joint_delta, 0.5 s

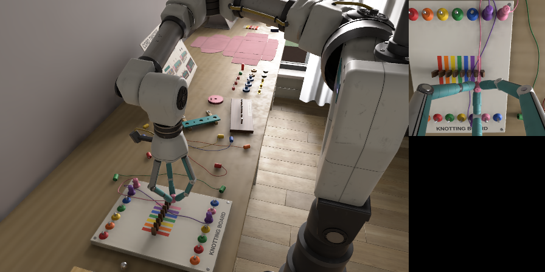R joints 103 19 -112 111 -88 69 26, 376 30 66, 1 0 -100, -43 -90 0, 8, tips 0 -10 198, 9 6 199, -9 5 199. Torso joints 341. Base. Camera 114 502 645, 28 -76 -59, -93 -36 1

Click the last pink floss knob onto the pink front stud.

R493503497504496494501501t500515494i480488491m520488490 B500500500
